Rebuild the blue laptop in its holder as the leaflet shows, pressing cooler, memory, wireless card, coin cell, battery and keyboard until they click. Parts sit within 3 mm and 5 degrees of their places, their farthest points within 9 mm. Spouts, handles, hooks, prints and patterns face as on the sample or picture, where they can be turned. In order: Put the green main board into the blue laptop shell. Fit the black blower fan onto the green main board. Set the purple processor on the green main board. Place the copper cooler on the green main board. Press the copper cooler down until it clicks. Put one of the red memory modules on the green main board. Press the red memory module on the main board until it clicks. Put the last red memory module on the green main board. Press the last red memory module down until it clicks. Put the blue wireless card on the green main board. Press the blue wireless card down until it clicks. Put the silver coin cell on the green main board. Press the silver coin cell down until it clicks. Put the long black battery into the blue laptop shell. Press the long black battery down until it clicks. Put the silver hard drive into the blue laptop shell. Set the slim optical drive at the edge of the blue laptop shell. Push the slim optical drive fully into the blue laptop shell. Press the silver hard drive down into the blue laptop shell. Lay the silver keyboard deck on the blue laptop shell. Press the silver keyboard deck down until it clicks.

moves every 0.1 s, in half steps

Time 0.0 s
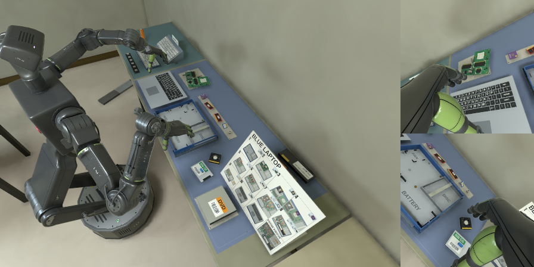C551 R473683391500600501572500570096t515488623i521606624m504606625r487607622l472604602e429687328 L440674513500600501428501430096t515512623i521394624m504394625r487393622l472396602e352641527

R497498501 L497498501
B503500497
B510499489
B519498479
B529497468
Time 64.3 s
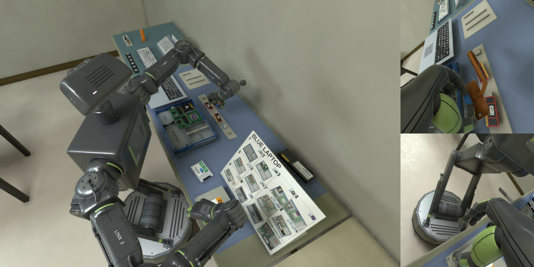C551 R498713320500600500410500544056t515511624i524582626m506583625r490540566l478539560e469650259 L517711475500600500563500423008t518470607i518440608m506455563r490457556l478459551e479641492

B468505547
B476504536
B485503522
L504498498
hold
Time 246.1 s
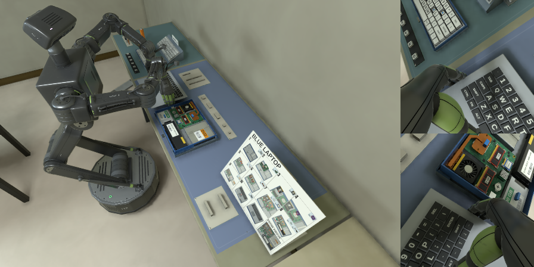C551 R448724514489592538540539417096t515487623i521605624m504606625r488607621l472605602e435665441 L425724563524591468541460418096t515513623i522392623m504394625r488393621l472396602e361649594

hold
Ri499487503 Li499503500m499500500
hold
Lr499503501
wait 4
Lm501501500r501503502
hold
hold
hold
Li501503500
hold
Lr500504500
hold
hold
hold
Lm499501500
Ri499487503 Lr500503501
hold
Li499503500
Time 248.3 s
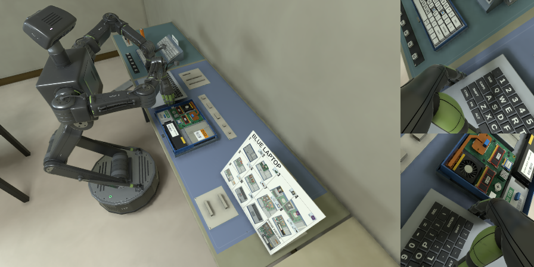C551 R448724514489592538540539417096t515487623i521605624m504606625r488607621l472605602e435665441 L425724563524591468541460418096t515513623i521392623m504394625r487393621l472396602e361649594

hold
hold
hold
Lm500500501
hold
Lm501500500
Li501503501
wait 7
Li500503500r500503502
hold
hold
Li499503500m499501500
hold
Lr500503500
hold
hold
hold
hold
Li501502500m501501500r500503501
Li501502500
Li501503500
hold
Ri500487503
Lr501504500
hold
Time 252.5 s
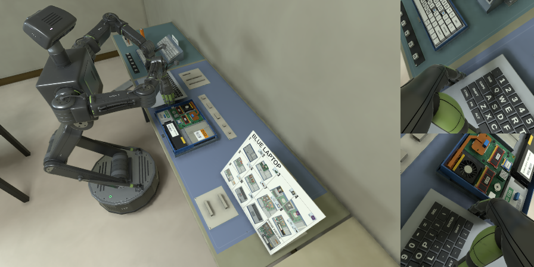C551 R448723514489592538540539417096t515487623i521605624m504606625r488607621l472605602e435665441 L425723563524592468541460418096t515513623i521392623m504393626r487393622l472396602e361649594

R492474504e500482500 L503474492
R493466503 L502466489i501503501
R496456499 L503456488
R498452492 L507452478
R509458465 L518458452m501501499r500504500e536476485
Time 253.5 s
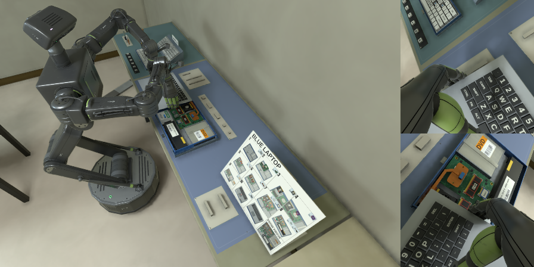C551 R457711493489592539540540418096t515487623i521605624m504606625r488607621l472605602e442658419 L434711541524592468541461418096t515513623i522392623m505394625r487394621l472396602e379640585

R525498423 L534498412m500501501
R526500424i499486504e500496423 L535498411i499503501
R528500422e496494426 L536498409m499501501
R526498421i499486503e493500428 L536496409r501503502
R528496422e490496431 L536496409i500504501
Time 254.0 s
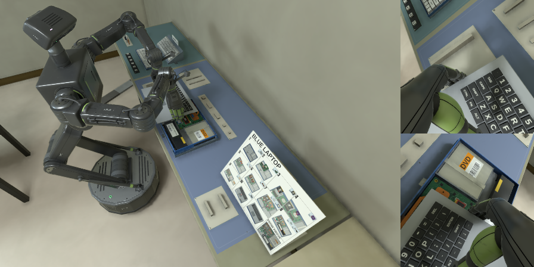C551 R466711469489591539540540418096t515487623i521605624m504606625r488607621l472605602e441658399 L444711518524592468541460418096t515513623i521392623m504393625r488392621l472396602e397639571

R526500424 L535498411i500504501
R525500423 L534500409i500504501m500501500r500504501
R525496426 L535496411
R525498430 L534498417
R521498439 L529496428e534500434
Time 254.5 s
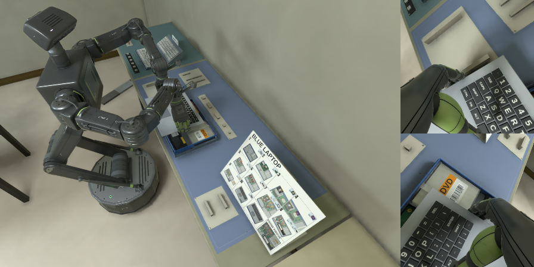C551 R475712447489592539540540418096t515487623i520605624m504606625r488607621l472605602e437657382 L453712496524592468541461418096t515513623i521392623m504394625r488393622l472396602e411640552

R514498457i500486504 L521496442r500504501
R509498472 L516498458
R501498491 L508498477
R496496502 L502496489
Lm501501500
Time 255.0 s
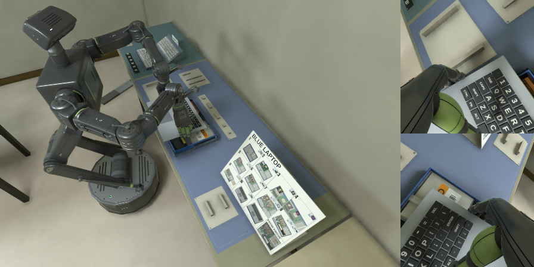C551 R478712441489591539540540418096t515487623i521606624m504606625r488607621l472605602e435657376 L455712490524592468541460418096t515513623i521392623m504394625r488393622l472396602e414640544

hold
R494498508
hold
L502496494
hold
hold
Lm500501500
hold
Lm499500500
hold
hold
Li500503500
Lr500504500
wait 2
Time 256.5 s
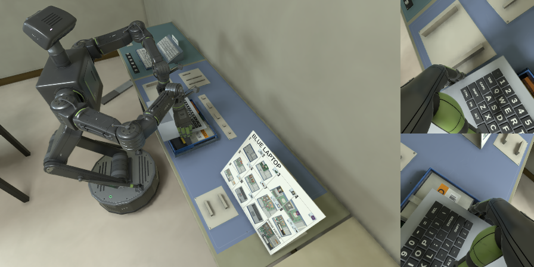C551 R478712441489592539540540418096t515487623i521606624m504606625r488607621l472605602e435657376 L455712490524592468541460418096t515513623i521392623m504393625r487393621l472396602e414640544

hold
Lr500504501
hold
Lr500504502
hold
Lr500503502
hold
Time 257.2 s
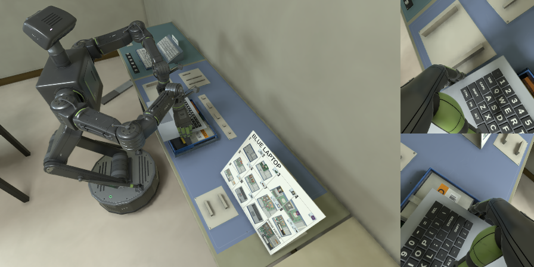C551 R478712441489592539540540418096t515487623i521606624m504606625r488607621l472605602e435657376 L455712490524592468541460418096t515513623i521392623m504393625r487393622l472396602e414640544

Lm501500500
Ri500485503
Lr500504501
Lm500501500
hold
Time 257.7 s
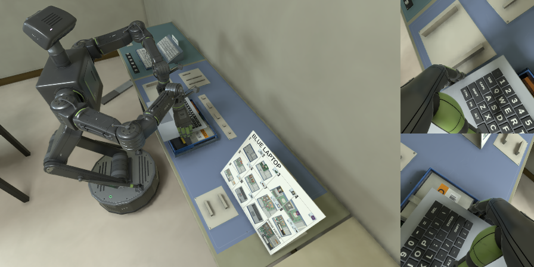C551 R478712441489592539540540418096t515487623i522605624m504606625r488607621l472605602e435657376 L455712490524592468541460418096t515513623i521392623m504393625r487393622l472396602e414640544

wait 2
Li500502500r500505501
Li500502500
Li500502500
Ri499486503
Lr501504501
hold
Ri499486504
Lm499501501r500504501
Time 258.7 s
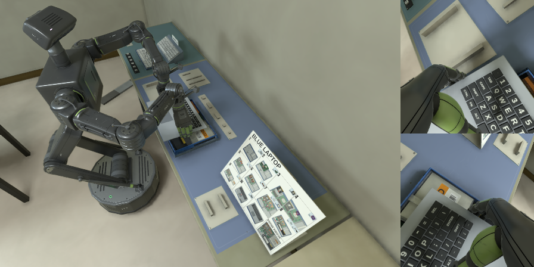C551 R478712441489592539540540418096t515487623i521606624m504606625r488607621l472605602e435657376 L455712490524592468541460418096t515513623i521392623m504393625r488393622l472396602e414640544

hold
Ri499485503
Li500503500m500501500
hold
Ri499486503
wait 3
Lm501501500
hold
hold
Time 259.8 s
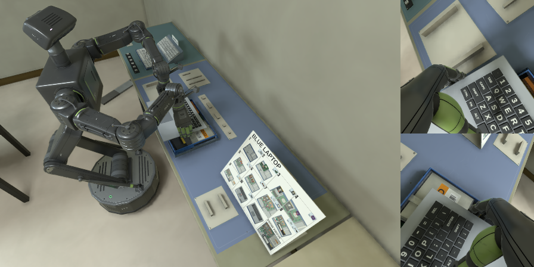C551 R478712441489592539540540418096t515487623i521605624m504606625r488607621l472605602e435657376 L455712490524592468541460418096t515513623i521392623m504394625r488393621l472396602e414640544

hold
Lr500505501
hold
Lm500501500
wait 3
Lm499501500
Lr499504502
hold
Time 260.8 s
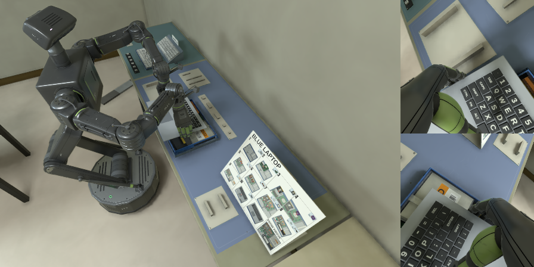C551 R478712441489592539540540418096t515487623i521605624m504606625r488607621l472605602e435657376 L455712490524592468541460418096t515513623i521392623m504394625r487393621l472396602e414640544

Ri500486503
Li500503501
Lr500505501
Ri500486504 Lm501501500r501505501
hold
hold
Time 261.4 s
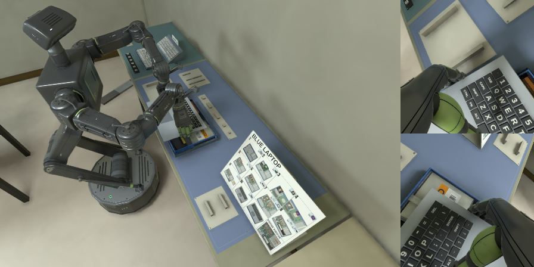C551 R478712441489592539540540418096t515487623i522606624m504606625r488607621l472605602e435657376 L455712490524592468541460418096t515513623i521392623m504394625r487393622l472396602e414640544

Lr500504501
Ri499485503
hold
hold
Ri498486503
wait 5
Ri500486503 Lm499500500
Li500504501
hold
Ri500486504
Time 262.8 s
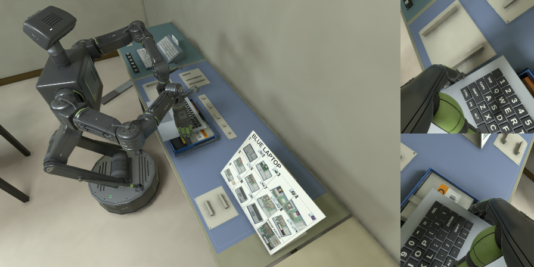C551 R478712441489592539540540418096t515487623i521605624m504606625r488607621l472605602e435657376 L455712490524592468541460418096t515513623i521392623m503393625r487393622l472396602e414640544

hold
hold
Lm501501501
hold
Li500503501
Lm500501500
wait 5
Lm500500499
hold
hold
hold
hold
Ri499485503
Lm500501501
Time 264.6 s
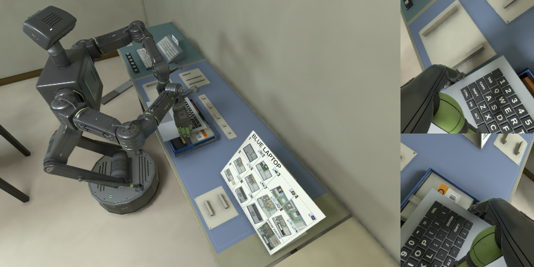C551 R478712441489592539540540418096t515487623i521606624m504606625r488607621l472605602e435657376 L455712490524592468541460418096t515513623i521392623m504393625r487393622l472396602e414640544

R503498502504498498500 L509498487i499503501
R517500492505496496500 L522500478499498494500
R528504487506496494500 L530502472500498493500
R532504485504496493500 L533502469501498491500r501504501
R532504485503496495500 L535504468
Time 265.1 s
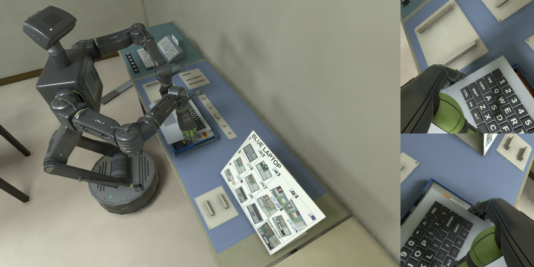C551 R483713438491591540543540419096t515487623i521605624m504606625r488607621l472605602e434658374 L460713486527591469541460418096t515513623i521392623m504394625r487393622l472396602e416641538

R529506485 L534506470
R520510492 L526510479498500496500i500504501
R510514499 L516512487r500504501
R501512506 L507512490
R494508508 L502508494
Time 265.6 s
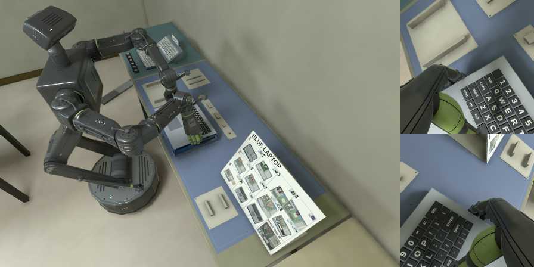C551 R490716433492591541544540420096t515487623i521604624m504606625r488607621l472605602e433660374 L467716482530591471541460418096t515513623i521392623m504393625r488393622l472396602e418644532

R494508508 L501508496
R497508505 L499510497
R498508503i499487503 L498510499i500502500r500503501
R499506502 L499510502
R497506501 L498506503m499502500r500502501
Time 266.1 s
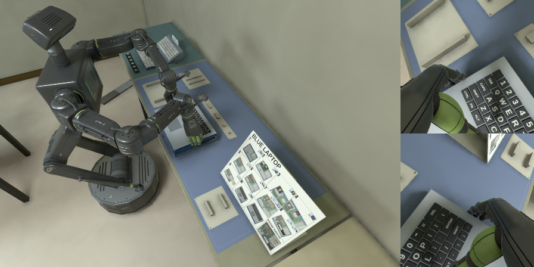C551 R491718432493591540545539420096t515487623i520601625m504606625r488607621l472605602e433660374 L466718482529591471541460418096t515513623i521395624m504393625r488394622l472396602e418645532

R498506499 L496502507i501500499
R501502491 L491498513i501498499
R505498482e493496488 L487492523r499500500
R504498486i500497501e496496492 L490492522m501499500r500498499
R501496496i501503500e498494496 Li500496499r500497499
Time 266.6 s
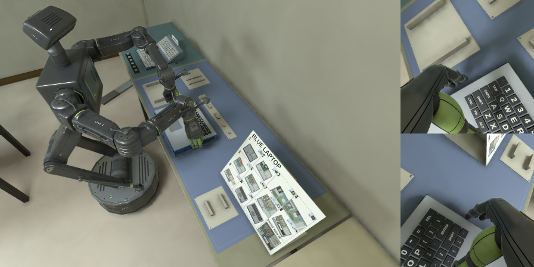C551 R492718429492591541545540420096t515488623i520592627m504606625r488607621l472605602e432660372 L465718485530590470540459418096t515513623i521398625m503395625r487396622l472396602e417644537

Ri501511498 L496498502
Ri501512497
Ri500509497
hold
L498498503
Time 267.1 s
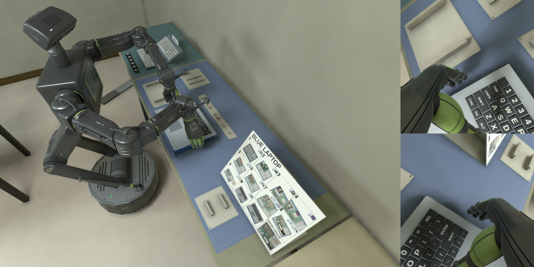C551 R492718429492591541545540420096t515488623i521604624m504606625r488607621l472605602e432659372 L464718486530590470540459418096t515513623i522394624m504394625r488393622l472396602e417645537

R498496503i500501500 L497500505
hold
R498496503
hold
hold
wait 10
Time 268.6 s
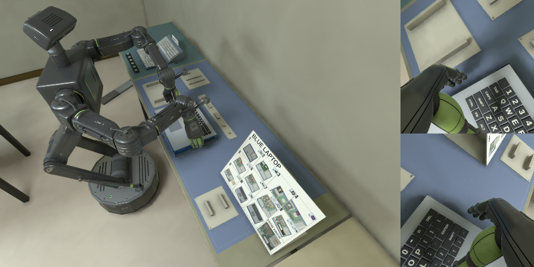C551 R492718429492591541545540420096t515487623i521606624m504606625r488607621l472605602e433659372 L464718486530590469540459418096t515513623i522394624m504394625r488393622l472396602e417645538

hold
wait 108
R499476502 L498476499499500502500
R498456503499502502500 L499456494498502503500
R481460511498502503500 L495460478498502503500
R462478521497502505500 L493478460499502504500
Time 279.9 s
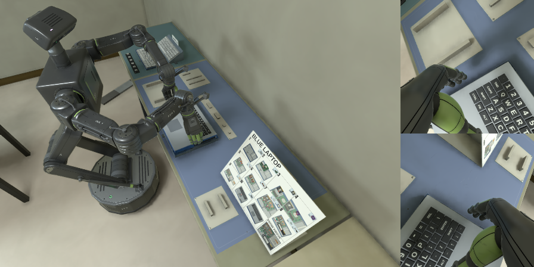C551 R490712431491591540543540419096t515487623i521606624m504606625r488607621l472605602e433657372 L464711483528591468540459418096t515513623i521394624m504394625r488393622l472396602e417642536

R455490525 L492492451499502504500
R457500525499500504500 L490500453498502503500
R470514516499502504500 L492512468496500502500
R485520512 L496520485
R494520506499500502500 L497520498
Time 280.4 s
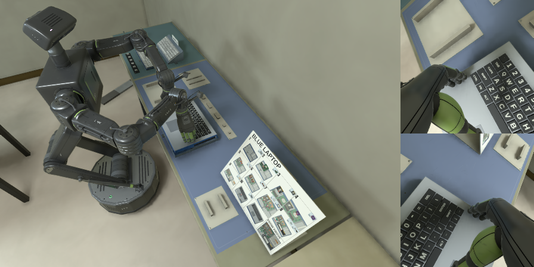C551 R483714435489591540541541418096t515487623i521606624m504606625r488607621l472605602e433658373 L463714474525591467541459419096t515513623i522394624m504394625r488393622l472396602e419644529

R496516502 L499516502
R496518502 L499518502
R498520503m499501501 L500522500m499497501
R498524503 L501524498
R498526503m499502501 L501526498
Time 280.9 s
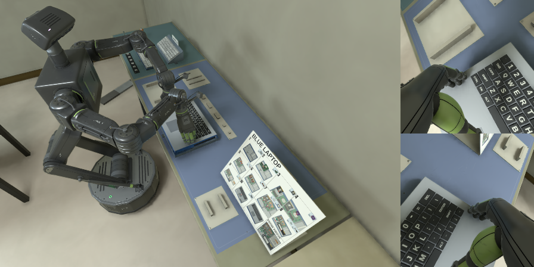C551 R483715434490592538542538417096t515487623i521606624m504604624r488607621l472605602e433659374 L462715474524592469541461418096t515513623i522394624m505398624r488394622l472396602e419646527

Rm499503501
Rm499504502 L502524497m499494501
R495516504m499505502 L502518497m498493501
R495508504m499506502 L502510497m498492501r500498499
R496502502 L502500497m498491501r500498499
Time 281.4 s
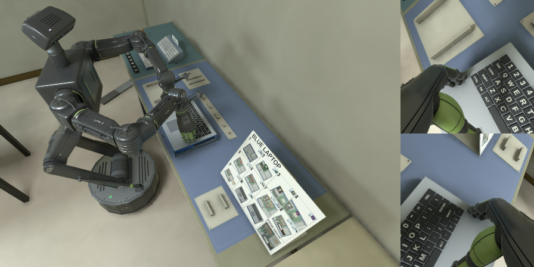C551 R483715435490592537542538417096t515487623i521606624m504605626r488607621l472605602e434658374 L462715474523592469541462417096t515513623i522394624m504397625r488393621l472396602e419646527

R497492501m499505501 L499492497495500497500m498490501r500499500
R497478501 L498478499m499491500
R496466499 L496466502r500501500
R494472501m500499499 L495472504m501502499r500501500
Rm501497499 Lm501505500
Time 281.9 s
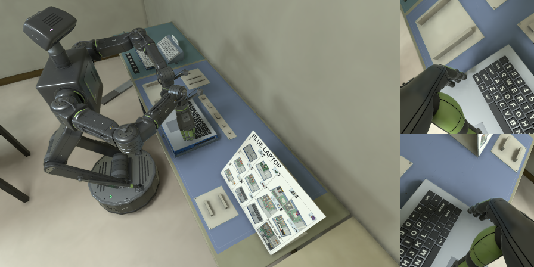C551 R482710435488591539541541418096t515487623i521606624m503609626r488607621l472605602e433657373 L462710474524591467541460418096t515513623i522394624m503390625r488393621l472396602e419642528

Lm501505500
hold
hold
hold
hold
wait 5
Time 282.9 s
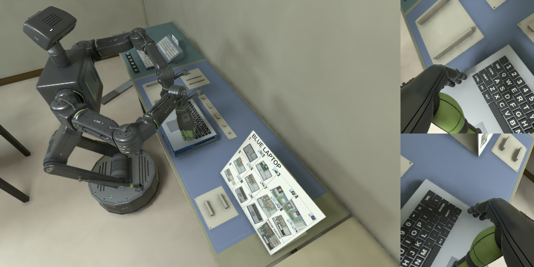C551 R482710435488591540541541418096t515487623i521606624m504607626r488607621l472605602e433657373 L463710474524591467541460418096t515513623i522394624m504393625r488393621l472396602e419642528

hold
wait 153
R498476499e501486498 L496476502
R496454495e498476499 L492454504
R492440483e493476488 L479442510
R488442471e487478480 L467442517
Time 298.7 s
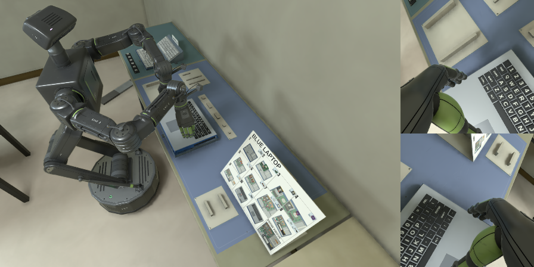C551 R482702433488591539541541418096t515487623i521606624m504607626r488607621l472605602e432653371 L461702475524591467541460418096t515513623i521394624m504393625r488393621l472396602e417638530

R491444463 L463444519
R490452460 L461450520
R492458466 L466458518
R492468473 L474470514e488476518
R494480487 L484484509
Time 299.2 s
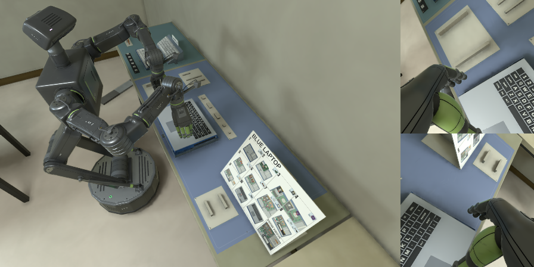C551 R480690423489591540541541418096t515487623i521606624m504607626r488607621l472605602e428648365 L452690479525591467541459418096t515513623i521394624m504393625r488393621l472396602e413630538

hold
L496498502
hold
hold
hold
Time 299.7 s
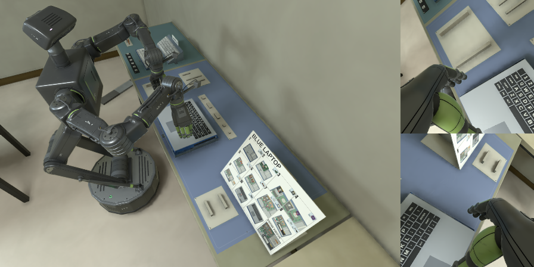C551 R480690422488591539541541418096t515487623i521606624m504607626r488607621l472605602e427648364 L451690479524591467541460418096t515513623i521394624m504393625r488393621l472396602e413629538

hold
hold
hold
hold
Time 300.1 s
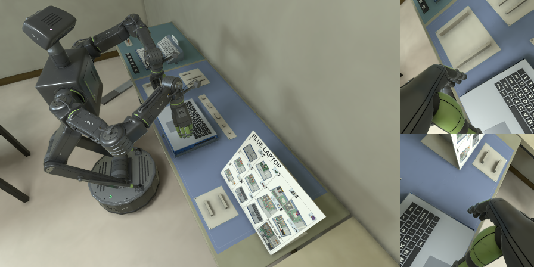C551 R480690422488591539541541418096t515487623i521606624m504607626r488607621l472605602e427648364 L451690479524591467541460418096t515513623i521394624m504393625r488393621l472396602e413629538

hold
hold
hold
hold
hold
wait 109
done
